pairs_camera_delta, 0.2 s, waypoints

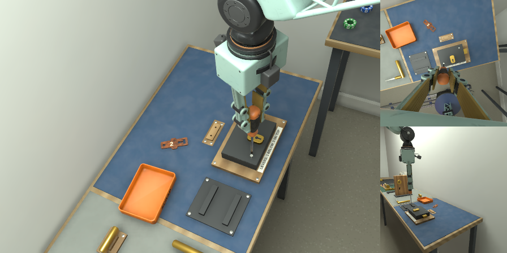R 143 -21 925, 12 56 82, 76 -58 28, 32. Camera 990, -13 -56 -82

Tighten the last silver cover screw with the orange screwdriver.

position x=+0 y=+1 z=+2 rotation rx=+0.0 ry=+0.0 rz=+0.1 grip=-32
